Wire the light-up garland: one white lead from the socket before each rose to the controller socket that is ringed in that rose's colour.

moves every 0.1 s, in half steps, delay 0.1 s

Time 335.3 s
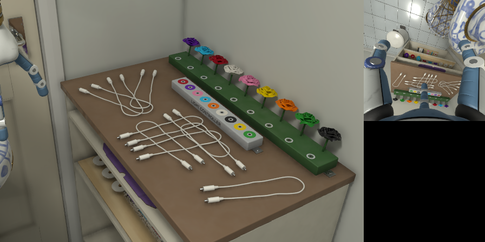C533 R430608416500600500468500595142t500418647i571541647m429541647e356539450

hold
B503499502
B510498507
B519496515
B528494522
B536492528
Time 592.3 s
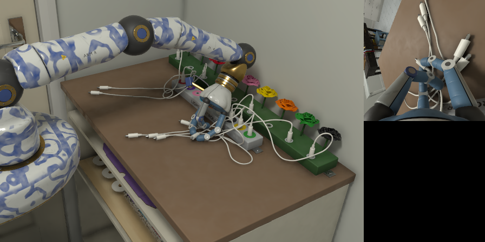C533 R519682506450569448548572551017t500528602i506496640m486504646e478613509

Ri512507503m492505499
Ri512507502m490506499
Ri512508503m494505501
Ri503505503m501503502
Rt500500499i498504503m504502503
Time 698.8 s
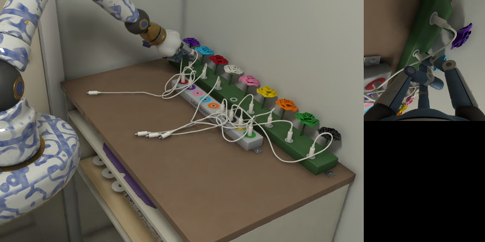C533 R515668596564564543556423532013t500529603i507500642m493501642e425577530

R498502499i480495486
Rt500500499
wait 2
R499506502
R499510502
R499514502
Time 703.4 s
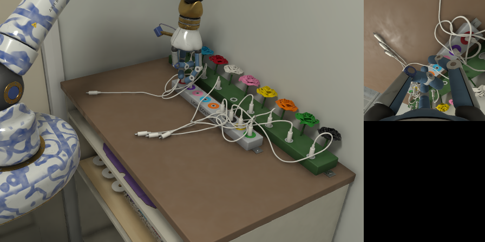C533 R509660542486598487581519556026t500529603i515509646m485509647e449571515

R500536395462498554500
R495550401465498549500
R491562410472498541500
R488560436481498526500
R488548464491500514500
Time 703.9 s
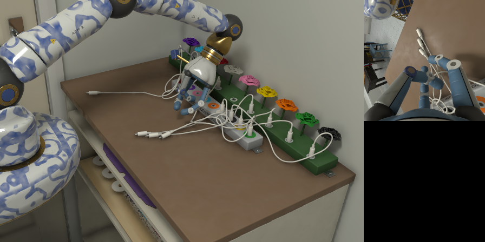C533 R507670515447574459559567545026t500528603i515509646m485509647e469593513

R491526485
R497510495
hold
hold
R492498494498502499500
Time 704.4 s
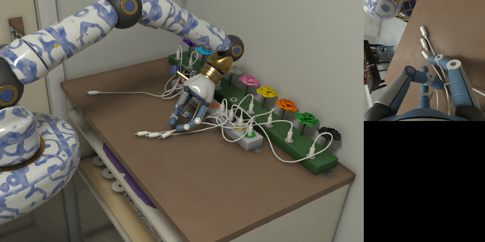C533 R505676510443569456555572542026t500529603i515509646m485509647e471597513

R480498486498506499500
R475502483500508500500
R477510484500508500500
R490522490500506500500
R498530496
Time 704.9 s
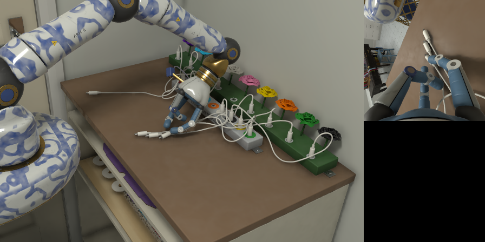C533 R500677507441569459557572539026t500529603i515509646m485509647e469593513

R503528500
R503518500
R501508498
hold
R498504499i499505502m499504502
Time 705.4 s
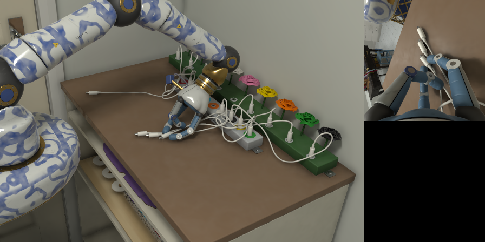C533 R500682506440569460558572538025t500529603i515506646m485507646e471596513

Ri499508502m499507503
Ri499510502m498509503
Ri499512502m498510503
Ri500514502m498512503
Ri491496499m509496499
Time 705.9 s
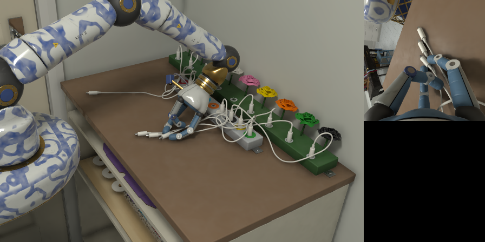C533 R500682506440570460558572538025t500528603i515507647m485508647e471596513

Ri481489488m519489488
hold
Ri485496491m515496491
Ri486501494m514501494
hold
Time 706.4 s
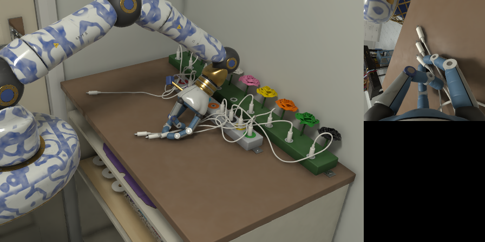C533 R500683506440569460558572538018t500529603i511500644m489500644e471596513

hold
hold
hold
hold
Ri488498495m512498495
Ri480494487m519494487
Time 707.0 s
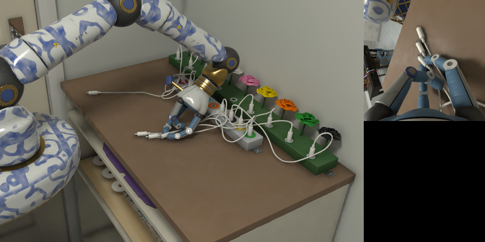C533 R500682506440569460558572538018t500529603i511502645m489502645e471596513

hold
Ri481495488m519495488
Ri481497490m518498490
Ri481498490m518499491
Rt500500499
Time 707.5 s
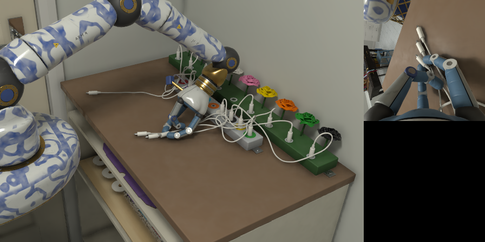C533 R500682506440569460558572538017t500528603i511499643m489498643e471596513

hold
hold
R502476501503500497500e489484504
R502450504503500493500
R508424512509502476500
R516414521517502460500
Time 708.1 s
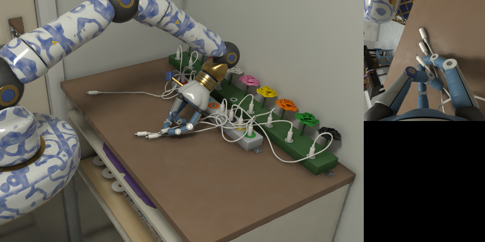C533 R501679506442571460559571539018t500529602i511499644m489498643e468592513

R521422528522504448500
R524440530527504442500
R526456534528504440500
R525466533529506439500
R525476533529506439500
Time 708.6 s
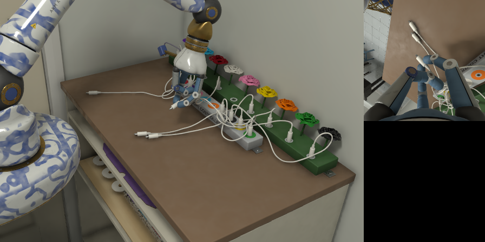C533 R508661514480596479584528547017t500528602i511499644m489498643e450565508

R525482533532506438500e424442467
R528486535533506440500
R531492535533506440500
R535502539533504440500
R540510543535504441500
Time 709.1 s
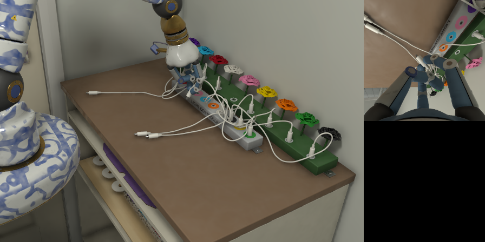C533 R516657524533594505585467540018t500529602i511499644m489498643e432551499

R550526546533504444500
R556538545529504451500
R547544538520502470500
R531538528510500485500
R516524513
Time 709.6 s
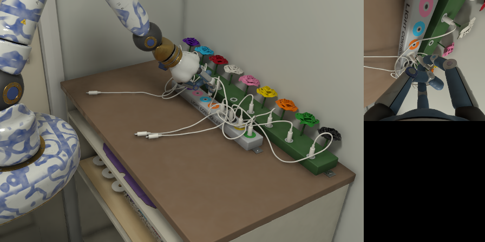C533 R529661534569569523564427525017t500528602i511499644m489498643e440555500

hold
hold
R500500500
R502502501
R503508500503498500500
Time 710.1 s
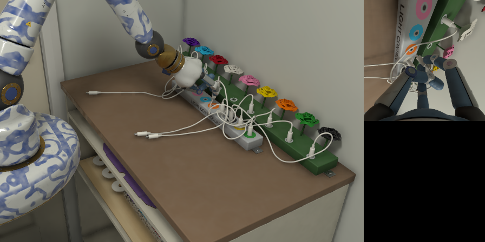C533 R532665537572565525561424523018t500529602i511499644m489498643e444558502

R503514500
R501514498
R500510500
R500506500
hold
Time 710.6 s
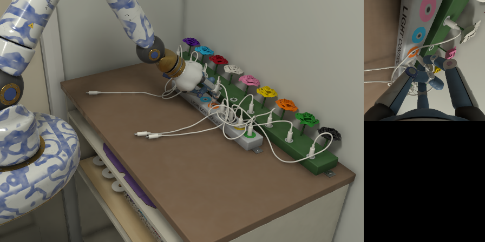C533 R532668536571565526561424523017t500528602i511499644m489498643e446559502

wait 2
R500502500
R498504499
R498502499497500500500
hold
R500504500
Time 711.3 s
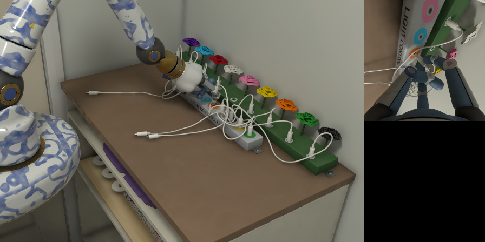C533 R532669536571565526561424524018t500529602i511499644m489498643e447559502

R500510500
R500512500
R498510499
R498510499
R498510499
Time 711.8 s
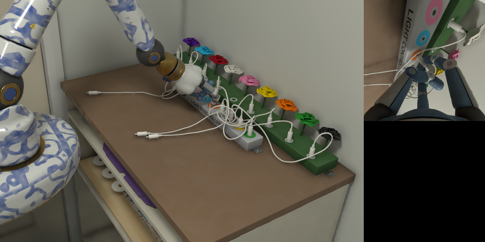C533 R532671536571565525561424524017t500528602i511500644m489498643e447561503

R498512499
R498514499
hold
R500510500
R500510500
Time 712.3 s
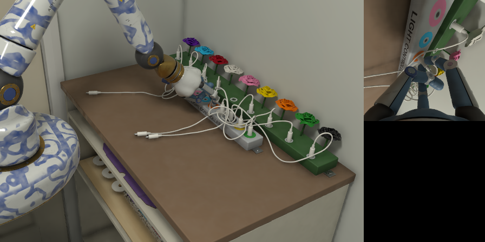C533 R532672536572565525560424524017t500529602i510502644m489500643e448561504

hold
Ri499501497m500502498
Rt500500499i509505499m491505499
Ri510504498m490505498
Ri510503498m490504498
Rt500500501i504503502m497504502
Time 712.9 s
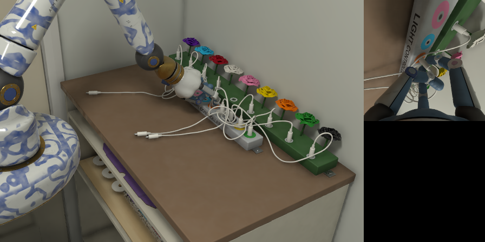C533 R532674536571565525561424524026t500528601i516506642m483504642e449562504

R500498500i498502504m503503504
Ri494500503m507501503
Ri495500502m505501503
hold
hold
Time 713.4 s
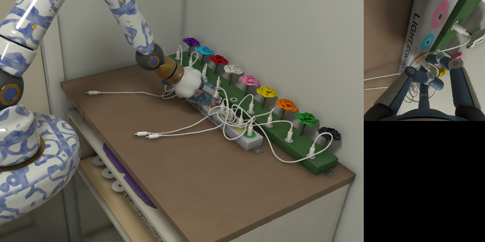C533 R532673536571565525561424524027t500529602i516509645m484508645e449562504

Ri499500501
Rm501500500
hold
R498498499
R496488499
R493480497
R493480497
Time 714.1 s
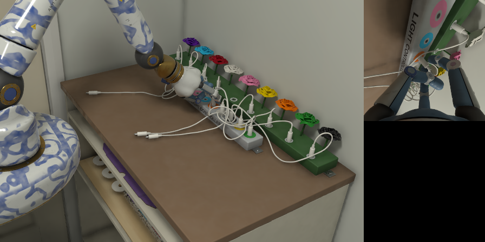C533 R531672536571565525561424524026t500528602i515509647m485509646e448561504

R494484498
hold
R498496499
hold
hold
Ri492495500m510494499
